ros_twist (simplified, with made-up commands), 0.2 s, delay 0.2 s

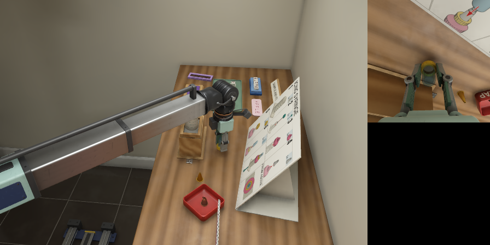R 666 -723 40, 0 0 -100, -91 -41 0, 32. Camera -303 -692 895, 78 9 -62, 10 -100 -2

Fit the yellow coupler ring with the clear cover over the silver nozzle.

twist: {linear: {x: 0.011, y: 0.062, z: 0.229}, angular: {x: 0.00, y: 0.00, z: 0.06}}
gripper: {position: 0.000}
